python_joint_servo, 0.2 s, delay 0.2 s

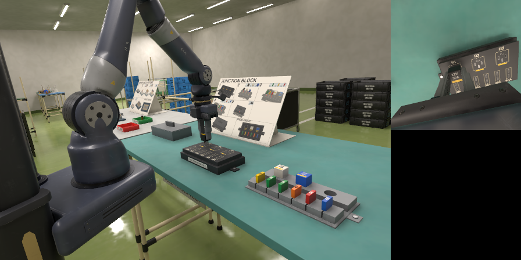R joints 18 33 102 0 45 6, 433 -122 928, 0 -1 -100, -40 -92 1, 26. Torso joints 535. Base. Camera -303 -529 1173, 83 50 -25, 50 -86 -9
arm.servo_j([0.315, 0.580, 1.778, -0.008, 0.777, 0.100])
arm.gripper.move(0.026)
torso.move(0.535)
base.move(0.000, 0.000, 0.000)

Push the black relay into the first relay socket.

arm.servo_j([0.320, 0.585, 1.802, 0.007, 0.742, 0.093])
arm.gripper.move(0.000)
